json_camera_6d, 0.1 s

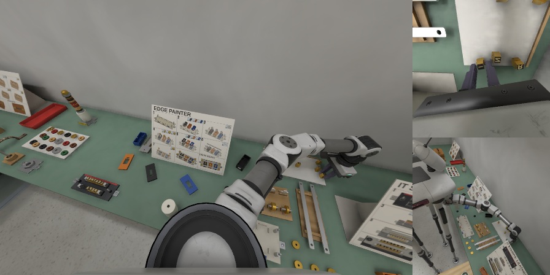R 594 182 684, 0 66 75, 5 -75 66, 21. Base. Head 0 49. Camera 676, 0 -66 -75
{"arm": {"position": [0.594, 0.182, 0.684], "rotation": [-0.999, -0.034, 0.036, 0.050, -0.747, 0.663], "gripper": 0.021}, "base": [0.000, 0.000, 0.000], "head": [0.000, 0.852]}

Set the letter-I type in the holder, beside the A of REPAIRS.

{"arm": {"position": [0.594, 0.183, 0.685], "rotation": [-0.999, -0.033, 0.037, 0.049, -0.747, 0.663], "gripper": 0.000}, "base": [0.000, 0.000, 0.000], "head": [-0.001, 0.851]}
